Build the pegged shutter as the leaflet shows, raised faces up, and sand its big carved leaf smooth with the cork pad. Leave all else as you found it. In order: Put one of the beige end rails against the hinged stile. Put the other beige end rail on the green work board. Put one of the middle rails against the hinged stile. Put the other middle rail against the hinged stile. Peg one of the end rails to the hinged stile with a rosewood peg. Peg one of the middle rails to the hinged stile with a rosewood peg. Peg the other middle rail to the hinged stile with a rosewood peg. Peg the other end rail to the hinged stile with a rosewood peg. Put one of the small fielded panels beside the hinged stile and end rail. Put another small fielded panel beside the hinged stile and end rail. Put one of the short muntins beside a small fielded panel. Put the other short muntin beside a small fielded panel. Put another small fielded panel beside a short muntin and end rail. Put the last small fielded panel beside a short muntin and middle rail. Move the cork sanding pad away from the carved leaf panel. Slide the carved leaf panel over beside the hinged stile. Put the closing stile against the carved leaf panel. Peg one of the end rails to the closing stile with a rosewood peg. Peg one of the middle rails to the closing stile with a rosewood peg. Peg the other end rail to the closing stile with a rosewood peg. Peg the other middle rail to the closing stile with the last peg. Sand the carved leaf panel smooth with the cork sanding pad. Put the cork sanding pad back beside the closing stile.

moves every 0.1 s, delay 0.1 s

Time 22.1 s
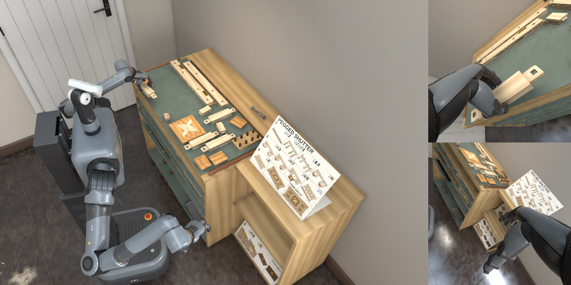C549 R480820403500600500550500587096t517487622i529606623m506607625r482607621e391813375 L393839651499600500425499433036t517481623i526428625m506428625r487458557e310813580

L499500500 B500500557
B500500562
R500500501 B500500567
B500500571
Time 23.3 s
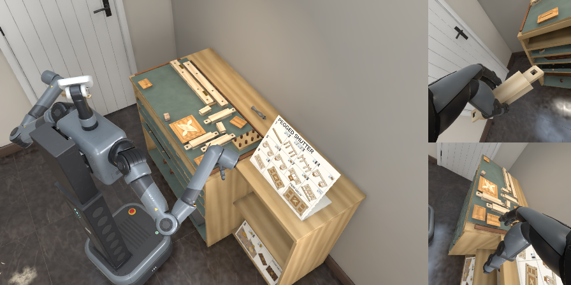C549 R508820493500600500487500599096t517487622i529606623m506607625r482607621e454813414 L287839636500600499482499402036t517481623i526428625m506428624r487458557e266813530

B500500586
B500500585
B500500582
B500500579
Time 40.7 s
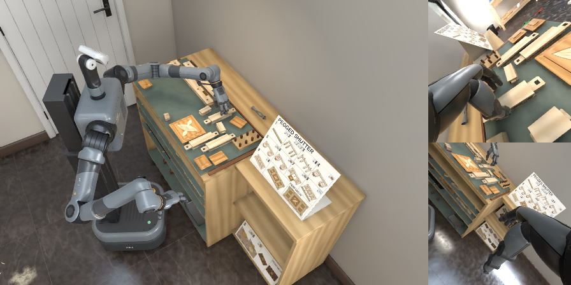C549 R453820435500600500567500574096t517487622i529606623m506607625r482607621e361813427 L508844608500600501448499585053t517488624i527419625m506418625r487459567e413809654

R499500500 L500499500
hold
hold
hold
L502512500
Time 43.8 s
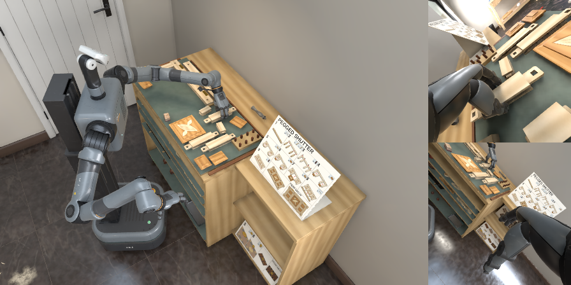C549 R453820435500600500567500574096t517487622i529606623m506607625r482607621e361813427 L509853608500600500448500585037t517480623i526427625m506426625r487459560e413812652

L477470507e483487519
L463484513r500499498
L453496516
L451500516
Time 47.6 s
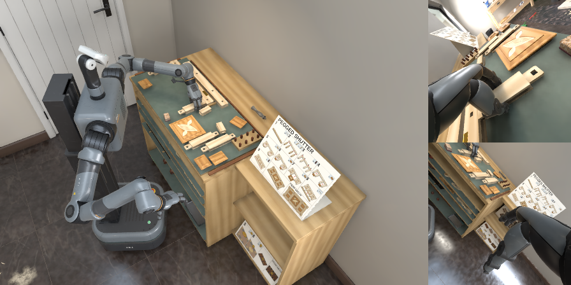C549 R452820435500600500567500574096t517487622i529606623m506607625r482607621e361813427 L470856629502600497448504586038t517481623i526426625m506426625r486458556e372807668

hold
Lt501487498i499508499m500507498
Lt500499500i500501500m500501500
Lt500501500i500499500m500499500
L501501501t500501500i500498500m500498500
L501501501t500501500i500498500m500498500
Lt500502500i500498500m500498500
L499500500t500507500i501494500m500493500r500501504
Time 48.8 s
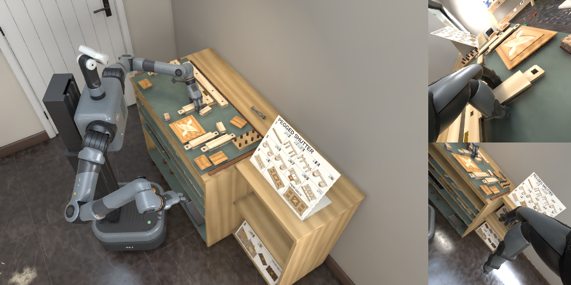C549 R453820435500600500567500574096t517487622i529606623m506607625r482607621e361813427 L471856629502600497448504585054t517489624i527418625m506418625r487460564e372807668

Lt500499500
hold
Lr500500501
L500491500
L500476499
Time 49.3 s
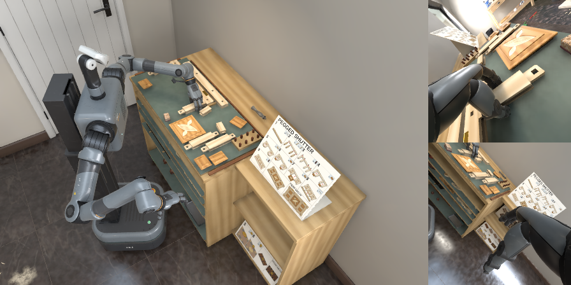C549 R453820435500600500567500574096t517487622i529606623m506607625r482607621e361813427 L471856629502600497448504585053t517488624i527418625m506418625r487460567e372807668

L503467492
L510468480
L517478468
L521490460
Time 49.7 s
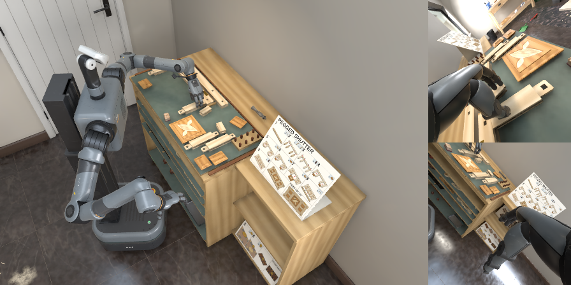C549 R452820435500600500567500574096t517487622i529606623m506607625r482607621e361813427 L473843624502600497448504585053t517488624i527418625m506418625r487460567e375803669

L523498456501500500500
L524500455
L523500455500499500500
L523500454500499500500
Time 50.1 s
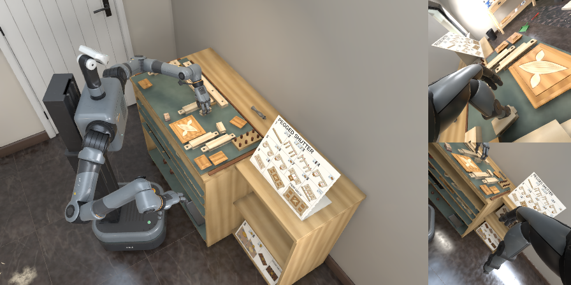C549 R453820435500600500567500574096t517487622i529606623m506607625r482607621e361813427 L484842605501600498448502586053t517488624i527418625m506418625r487460567e391806666

L523500454500500500500
L524500455
L524501454500500500500
L523501454
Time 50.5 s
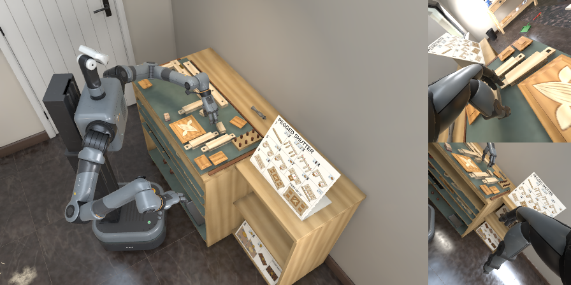C549 R453820435500600500567500574096t517487622i529606623m506607625r482607621e361813427 L494842586500600499448501585053t517488624i527418625m506418625r487460567e407811657

L523500454501500499500
L523500455
L521502459500500500500
L517505467500500500500
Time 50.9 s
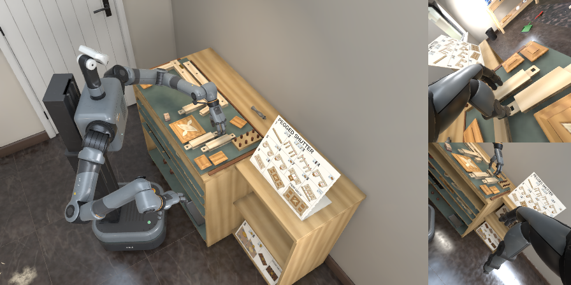C549 R453820435500600500567500574096t517487622i529606623m506607625r482607621e361813427 L504842566500600500448500586053t517488624i527418625m506418625r487460567e423812643

L510506480
R500499501 L504503492
hold
hold
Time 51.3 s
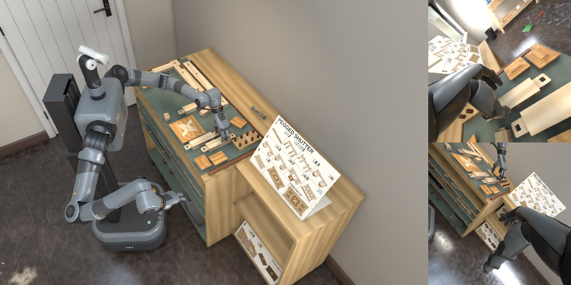C549 R453820435500600500567500574096t517487622i529606623m506607625r482607621e361813427 L508843559500600501448499586053t517488624i527418625m506418625r487460567e429812635

L500501500
hold
hold
R499500500
hold
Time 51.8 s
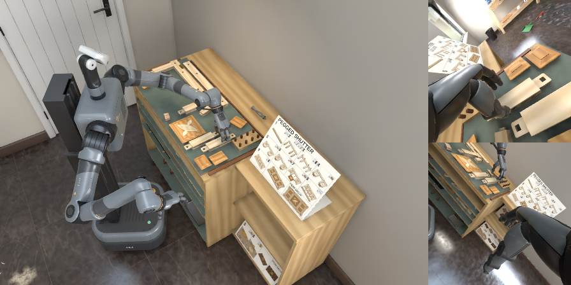C549 R453820435500600500567500574096t517487622i529606623m506607625r482607621e361813427 L508844559500600500448500586053t517488624i527418625m506418625r487460567e429812635

hold
hold
L500512500
L500523500499499500500
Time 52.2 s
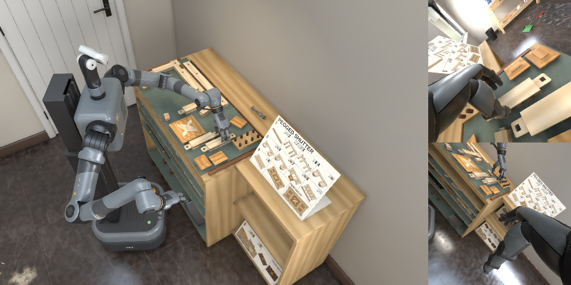C549 R453820435500600500567500574096t517487622i529606623m506607625r482607621e361813427 L508844559500600500448500586053t517488624i527418625m506418625r487460567e429812635

L500525500
L500520500500500500500
L500515500
L499510500
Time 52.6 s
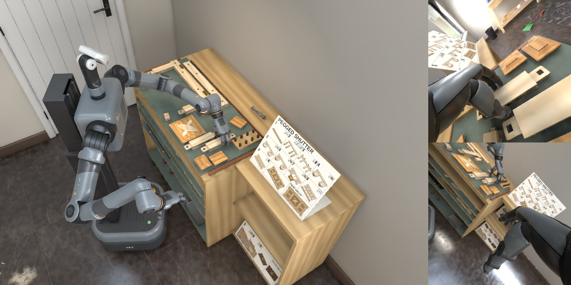C549 R453820435500600500567500574096t517487622i529606623m506607625r482607621e361813427 L508854559500600500448500585053t517488624i527418625m506418625r487460567e427816634

R500500500 L499505500
hold
hold
L500500500t500495500i500505500m500506500
hold
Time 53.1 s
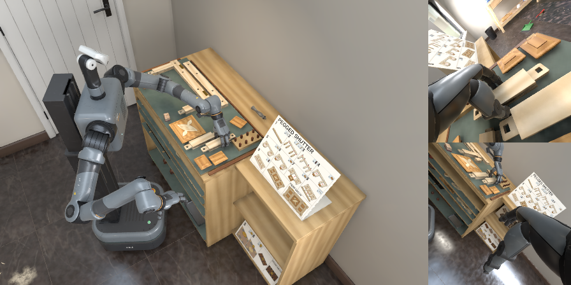C549 R453820435500600500567500574096t517487622i529606623m506607625r482607621e361813427 L508856559500600500448500585053t517488624i527418625m506418625r487460567e426817634

Lt500495500i500505500m500506500
Lt500496500i499506500m500506500
Lt500496500i499506500m500506500
Lt500501500i499507500m500506500
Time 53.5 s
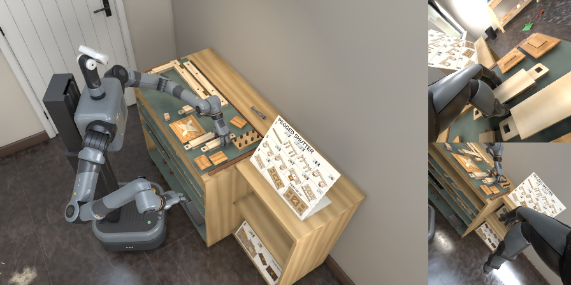C549 R453820435500600500567500574096t517487622i529606623m506607625r482607621e361813427 L508856559500600500448500585040t517483624i526426625m506426625r487460567e426817634

Lt500496499i500503499m500503499
Lt501485497i500507498m500506497r500500498
L500500501t502473494i499510497m500509496r500500497
Lt502472493i499512497m500511496
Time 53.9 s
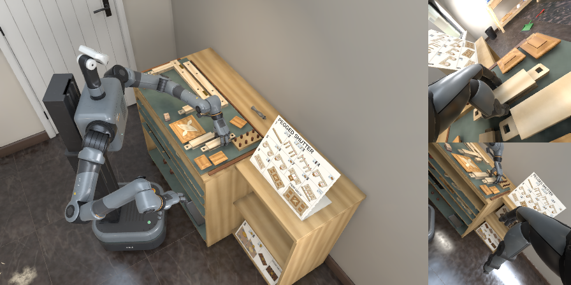C549 R453820435500600500567500574096t517487622i529606623m506607625r482607621e361813427 L508856559500600500448500585037t517482623i526428625m506428624r487460566e426817634

Li499513497m500513496r500500497
Lr500500497
L500495500r500500497
L500487500r500500497
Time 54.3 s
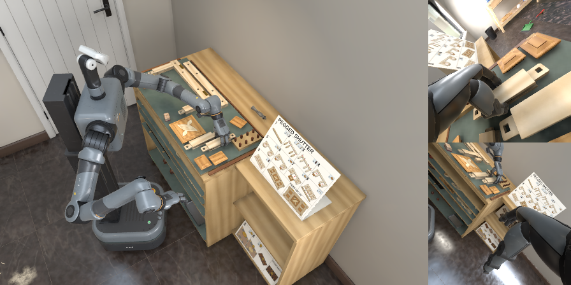C549 R453820435500600500567500574096t517487622i529606623m506607625r482607621e361813427 L508856559500600500448500585035t516480623i526428625m506428624r487460562e426817634

L497477504
L492468511t503474494r500499497
L485471523
R500499501 L477486537
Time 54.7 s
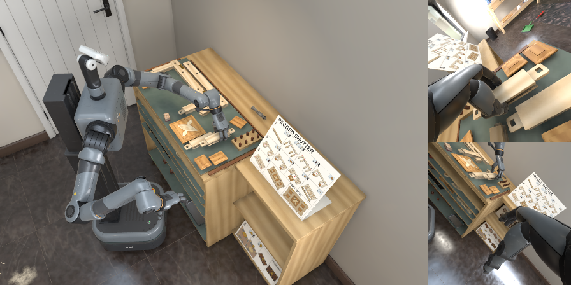C549 R453820435500600500567500574096t517487622i529606623m506607625r482607621e361813427 L506845562500600500448500585035t516480623i526428625m506428625r487459558e426814637

L472497545r500499499
L471500547
L471500546
R499500499 L472500545
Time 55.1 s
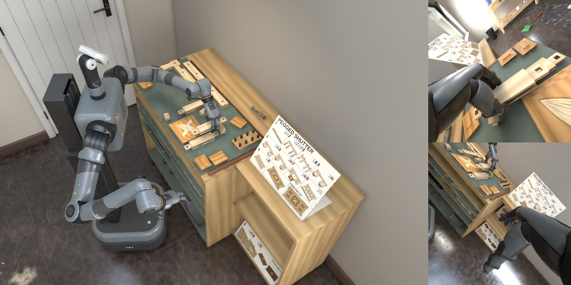C549 R453820436500600500567500574096t517487622i529606623m506607625r482607621e362813427 L494843581501600500448501585035t516480623i526428625m506428625r487458557e413813651

L472500545
L471500545
L471500546
L471500546
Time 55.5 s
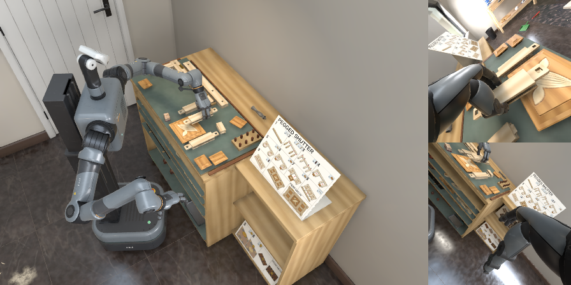C549 R453820435500600500567500574096t517487622i529606623m506607625r482607621e361813427 L480843602501600500448501585035t516480623i526428625m506428625r487458557e391807665

L471500546
L471500546
L472500545
L472501546501501501500
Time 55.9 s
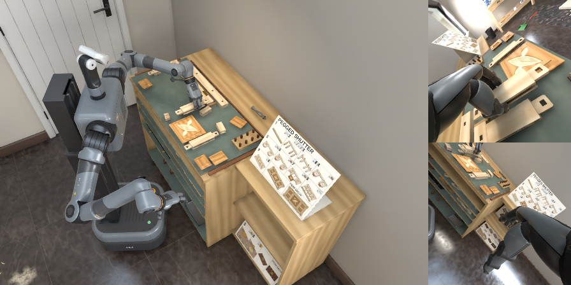C549 R453820435500600500567500574096t517487622i529606623m506607625r482607621e361813427 L469843619501600499447501585035t516480623i526428625m506428625r487458557e377801670

L472501546
L472500546
L472500547t504474493r500499499
R500500501 L471500547
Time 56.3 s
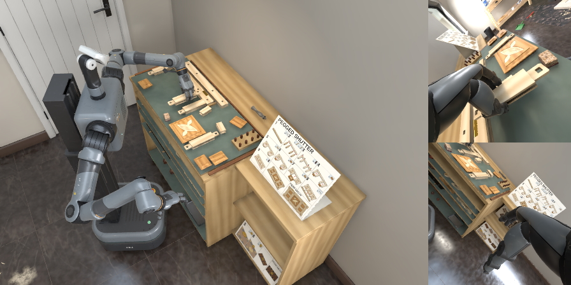C549 R453820435500600500567500574096t517487622i529606623m506607625r482607621e361813427 L457843638501600500448500586035t516480623i526428625m506428625r487458557e360799670

L471500547
L471500547
L471501547e481500494
L472501547e484499495
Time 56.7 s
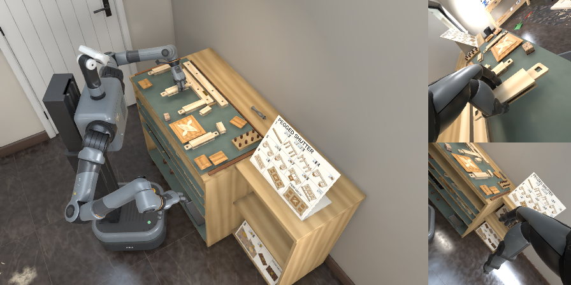C549 R453820436500600500567500574096t517487622i529606623m506607625r482607621e361813427 L444843658501600500448500586035t517480623i526428625m506428625r486457556e349801666

L471500547e487499496
R500500499 L471500547e490499497
L472500546e493497498
L472500546e496497499
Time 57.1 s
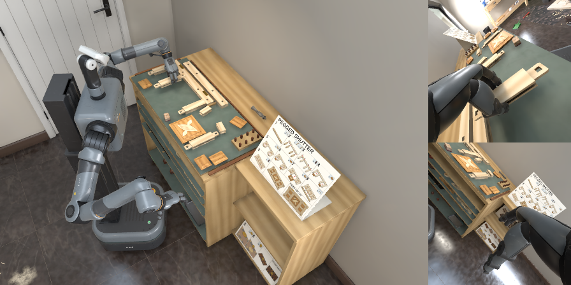C549 R453820435500600500567500574096t517487622i529606623m506607625r482607621e361813427 L432843678501600500448500586035t517480623i526428625m506428625r486457556e343801664

L477506538e498497500
L485515525
L492516513
L497509504
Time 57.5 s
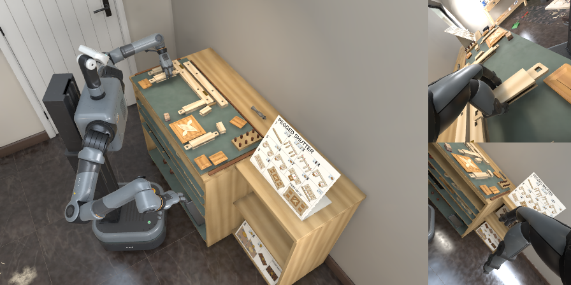C549 R453820435500600500567500574096t517487622i529606623m506607625r482607621e361813427 L423847691500600500448500586035t517480623i526428625m506428625r486457556e342800664

hold
hold
hold
hold
hold
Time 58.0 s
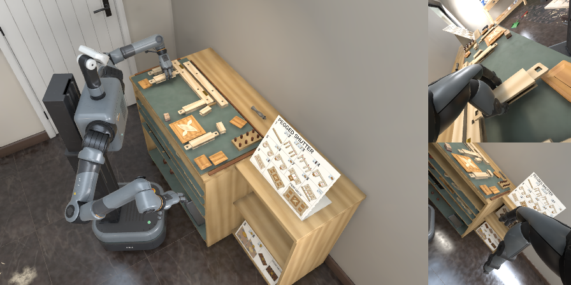C549 R453820435500600500567500574096t517487622i529606623m506607625r482607621e361813427 L423848692500600500448500585035t517480623i526428625m506428625r486457556e342801664

hold
L500500502500492499500
R500500500 L499501504499484499500
L498502504499481499500
L500501504499481499500
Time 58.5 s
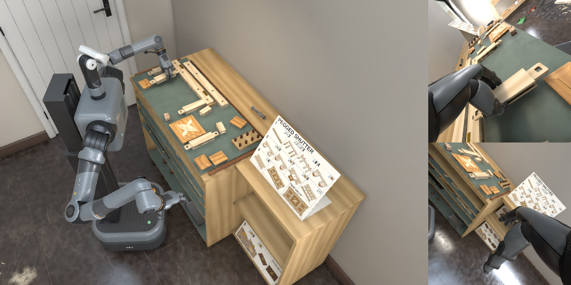C549 R453820435500600500567500574096t517487622i529606623m506607625r482607621e361813427 L423849692501600500438501579035t517480623i526428625m506428625r486457556e340802662

L500502504499481499500
L500503503499482499500
L500510502499489500500
L501517500
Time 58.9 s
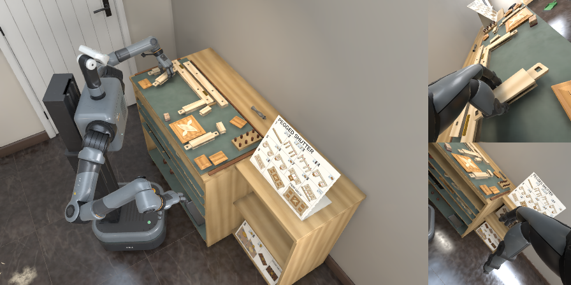C549 R453820435500600500567500574096t517487622i529606623m506607625r482607621e361813427 L423850694502600499418503557035t517480623i526428625m506428625r486457556e334805658

L501516500
L500511499500502499500e500500500
L500505499501508499500
L499501498501515500500
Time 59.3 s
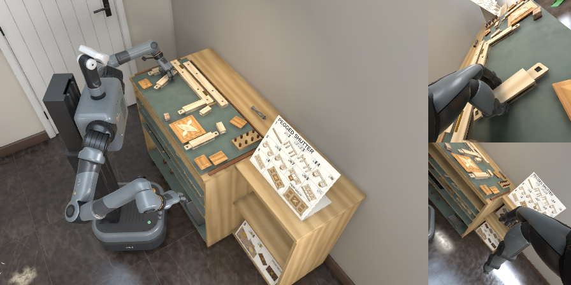C549 R453820435500600500567500574096t517487622i529606623m506607625r482607621e361813427 L423856694502600498418503557035t517480623i526428625m506428625r486457556e335806658

L499500498500519500500t501475493i499514497
L500500498500519500500
L501500498500519500500
L501500498500518500500
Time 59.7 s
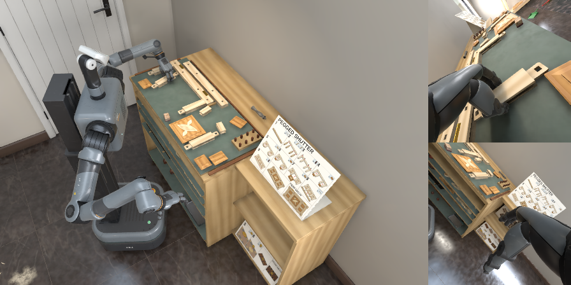C549 R453820435500600500567500574096t517487622i529606623m506607625r482607621e361813427 L423856693502600498434503575035t517480623i526428625m506428625r486457556e340805661

L502500500500512501500
L503500502
L504500503
L506500504
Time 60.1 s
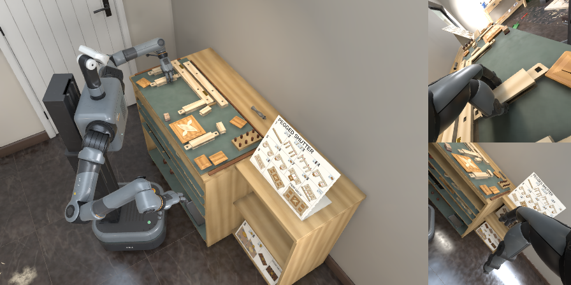C549 R453820435500600500567500574096t517487622i529606623m506607625r482607621e361813427 L424856693502600498449503586035t516480623i526428625m506428625r486457556e345804664

L510500506
L514500508
L516500509
L515500509
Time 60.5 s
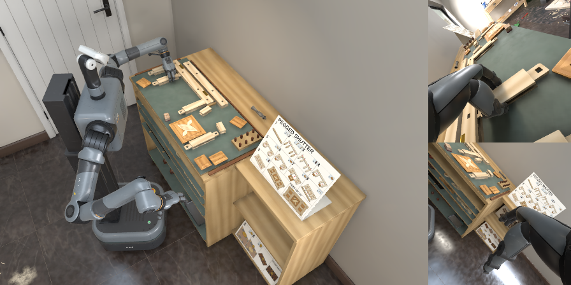C549 R453820435500600500567500574096t517487622i529606623m506607625r482607621e361813427 L428856696501600497449503586035t516480623i526428625m506428625r486457556e350804666

L509499505
hold
L502500502
L502500502
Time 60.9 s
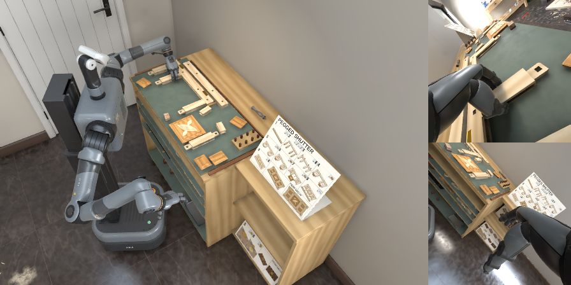C549 R452820435500600500567500574096t517487622i529606623m506607625r482607621e361813427 L431856698501600497449503586035t517480623i526428625m506428625r486457556e354804667

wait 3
Lt501487498i500507499m500507499
Lt500501500i500501500m500501500
Li500499500m500499500
Lt500501500i500499500m500498500
Lt500501500i500498500m500498500
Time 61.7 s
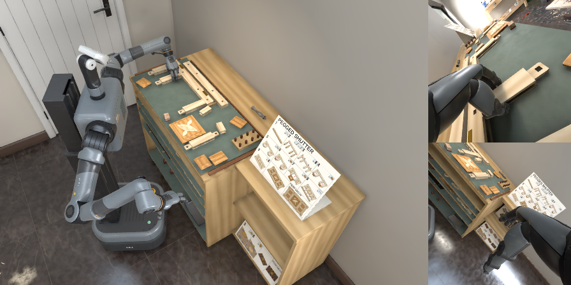C549 R452820435500600500567500574096t517487622i529606623m506607625r482607621e361813427 L432856698501600498449503586039t518482623i526427625m506427625r486457556e354804667

L499500500t500502500i500498500m500498500
R500500500 Lt499506500i501493500m500494500r500502504
Lt499504500i501495499m500495499r500503506
Lr500502507
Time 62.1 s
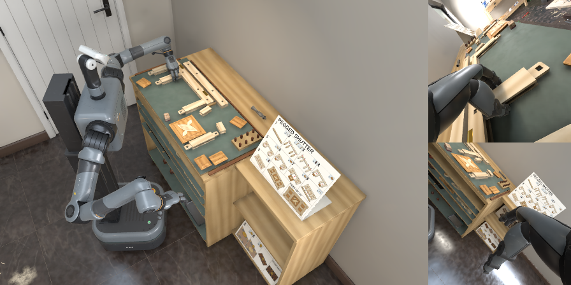C549 R453820435500600500567500574096t517487622i529606623m506607625r482607621e361813427 L432856698501600498449503586045t517485623i526423625m506423625r486458557e354804667

Lr500501506
Lr500500504
Lr500500503
hold
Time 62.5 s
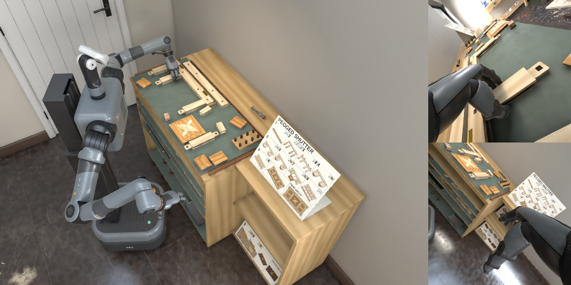C549 R453820435500600500567500574096t517487622i529606623m506607625r482607621e361813427 L432856698501600498449503586051t517487623i527420624m506420624r487460565e354804667

hold
L500492500
L500477500
L500468500e496487503
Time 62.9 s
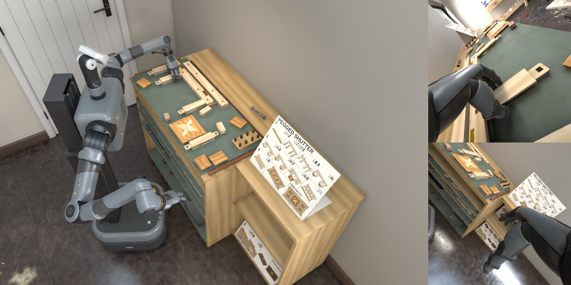C549 R453820435500600500567500574096t517487622i529606623m506607625r482607621e361813427 L432854698501600498449503586051t517487623i527420624m506420624r487460567e354803667

R499500499 L500467499e497486504
L501477499
L501489500
hold
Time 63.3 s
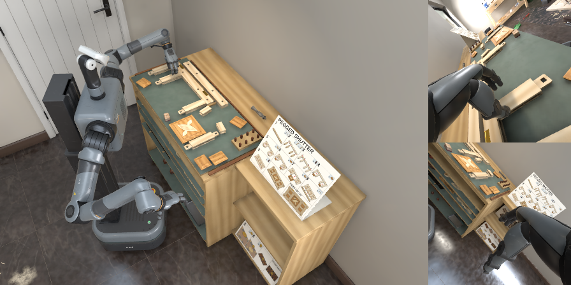C549 R452820435500600500567500574096t517487622i529606623m506607625r482607621e361813427 L432842698501600498449502586051t517487623i527420624m506420624r487460567e353799668

hold
hold
Li500499501m500501500
Lt500506501i501493502m500510497
Lt500515501i501486502m500528480
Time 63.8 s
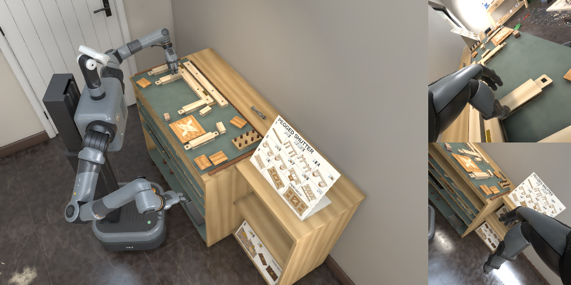C549 R452820435500600500567500574096t517487622i529606623m506607625r482607621e361813427 L432842698501600498449503586052t517488624i527417625m506423624r487460567e353798668

Lt500521499i502479499m500533461
Lt500519497i501483497m500521462
Lm500509476
Lt500506499m500501489
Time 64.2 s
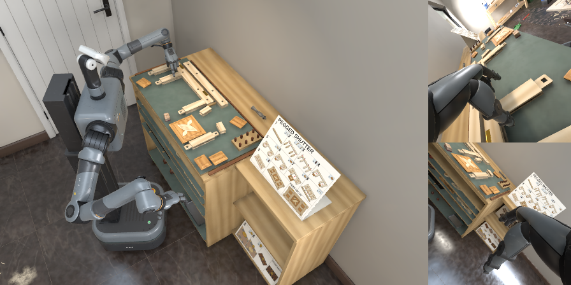C549 R453820435500600500567500574096t517487622i529606623m506607625r482607621e361813427 L432842698501600498449503586067t517509623i529397625m506455584r487460567e353798668

Lm500501494
Lm500500496
hold
hold
hold
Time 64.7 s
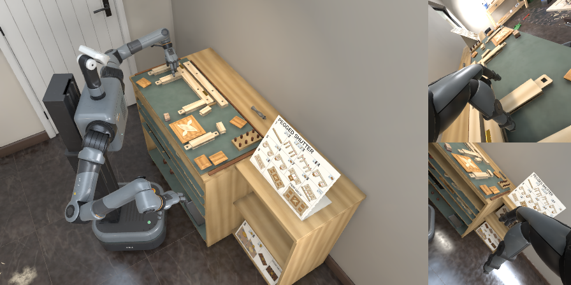C549 R453820435500600500567500574096t517487622i529606623m506607625r482607621e361813427 L432842698501600498449503586069t517513622i529399625m506456575r487460567e353798668

L505500483t500495502i500499500
L512500466500499500500t500487502i499504500
L516500455500498500500t500485500i499510500
L517500451500498500500t500489501i499511499e491504496
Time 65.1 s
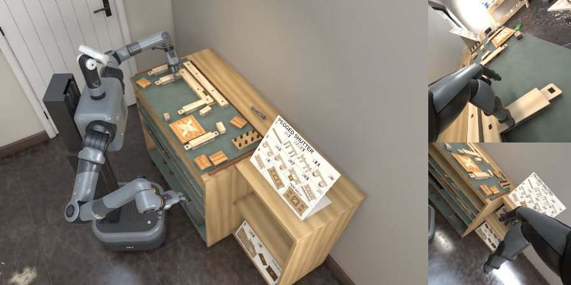C549 R452820435500600500567500574096t517487622i529606623m506607625r482607621e361813427 L435842689501600498448502585061t516506623i528402626m506456575r487460567e351800667

L518500449i499510494e493502497
L518500448500499500500i499511487e497502498
L519500449500498500500t500499496i499511485e500503499
L519501449t500495492i500503493e503501501
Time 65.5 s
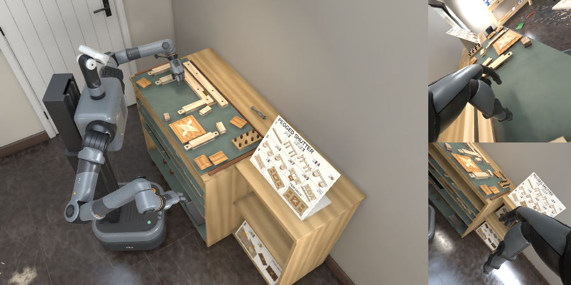C549 R452820435500600500567500574096t517487622i529606623m506607625r482607621e361813427 L444842667501600499446501584043t517497624i527419616m506456575r487460567e349801666

R501500500 L518500449500498499500t501490486i500502496e506499502
L518500449t500490489i500500499e509498503
L518500449499498500500t500495501i500506497m500500498r500500499e514497505
L519500449499498500500t500504502i500501499m500500499r500500501
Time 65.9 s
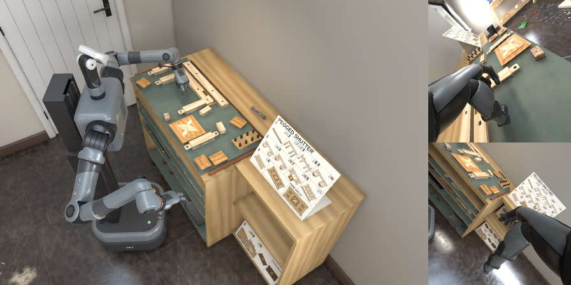C549 R453820435500600500567500574096t517487622i529606623m506607625r482607621e362813427 L452842645501600499444501583030t517486612i527422609m506456575r487460567e352801667

R499500500 L519500449500498499500t500500497i500501500r500500501
L519500449t501494496i500504499m500500499r500500499
L519500448500499499500t500500497i500499500m500500501r500500499
L519500449500498500500t500500498i500499500
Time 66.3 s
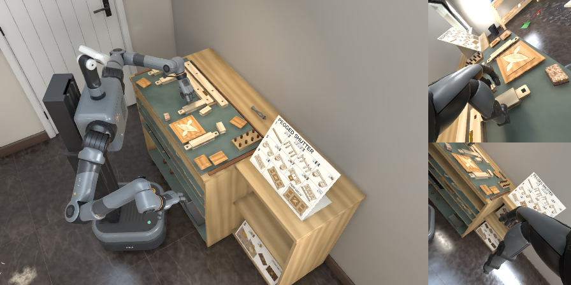C549 R452820435500600500567500574096t517487622i529606623m506607625r482607621e361813427 L460842622500600499442501582026t518484611i526426608m506456574r487460566e362798670

L519500450t499501496i500497501r500500501
L520500450500498499500t500499497
L520500449500498499500
L519500449500498499500
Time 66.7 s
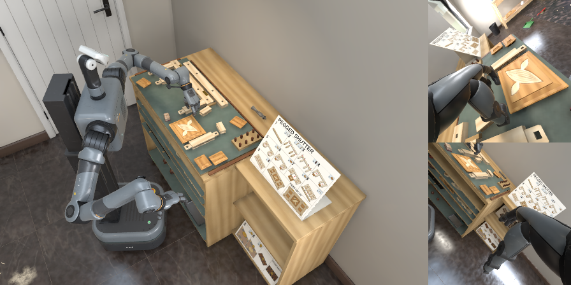C549 R452820435500600500567500574096t517487622i529606623m506607625r482607621e361813427 L468842600500600500440500580028t517485608i527424609m506456575r487460567e379799670

L520500449500498499500
L520500449500498499500
L520500448500498499500
L519501450500498500500
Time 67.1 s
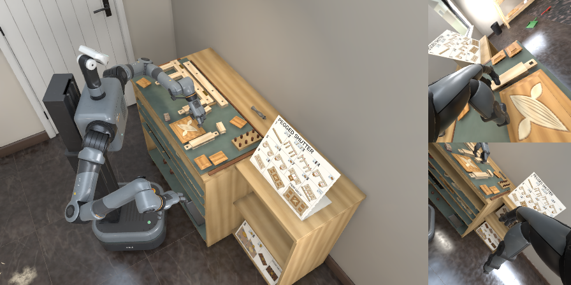C549 R452820435500600500567500574096t517487622i529606623m506607625r482607621e361813427 L477842578500600500438500579028t517484608i527424609m506456575r487460567e398809662

L516503459
L513505469500499499500
R500499501 L507504484500499499500
hold
